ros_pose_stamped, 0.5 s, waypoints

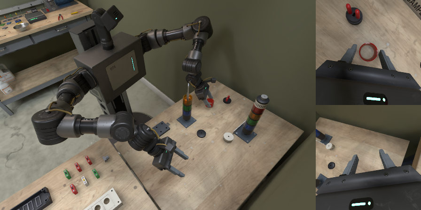R 722 -243 188, 68 28 -68, 38 -93 0, 62. L 582 258 33, 51 19 -84, 34 -94 -1, 66. Base. Camera 880 -498 862, -48 48 -73, 76 64 -8
right_pose: {position: {x: 0.7220, y: -0.2435, z: 0.1875}, orientation: {x: -0.900, y: -0.177, z: -0.391, w: 0.078}}
right_gripper: {position: 0.0620}
left_pose: {position: {x: 0.5815, y: 0.2579, z: 0.0328}, orientation: {x: -0.945, y: -0.163, z: -0.279, w: 0.052}}
left_gripper: {position: 0.0658}
base: {forward: 0.0000, left: 0.0000, turn_left: 0.000}

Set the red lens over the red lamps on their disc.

right_pose: {position: {x: 0.7211, y: -0.2436, z: 0.1877}, orientation: {x: -0.899, y: -0.178, z: -0.392, w: 0.083}}
left_pose: {position: {x: 0.5815, y: 0.2579, z: 0.0188}, orientation: {x: -0.945, y: -0.163, z: -0.279, w: 0.052}}
base: {forward: 0.0001, left: 0.0000, turn_left: 0.001}
